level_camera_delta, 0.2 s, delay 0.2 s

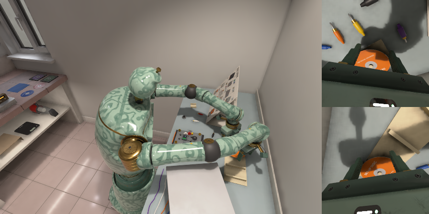R 418 823 559, -3 100 5, -89 0 -46, 72. L 362 822 667, 3 100 -5, 89 0 46, 72. Base. Camera 857, -3 63 78, 100 5 0

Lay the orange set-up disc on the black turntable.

R498508504500500500500 L502509495500500500500
